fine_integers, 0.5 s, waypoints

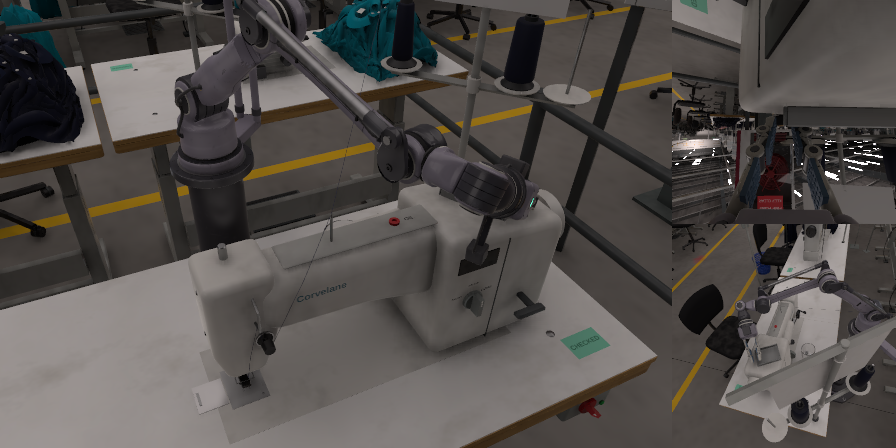R 596 -87 255, 20 82 -54, -96 26 4, 21. Camera 573 -825 741, -27 74 -62, 94 35 1
59626,-8729,25501,-13485,17983,7843,2099

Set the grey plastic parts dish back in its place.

59897,-7974,25705,-17232,22545,3694,2100
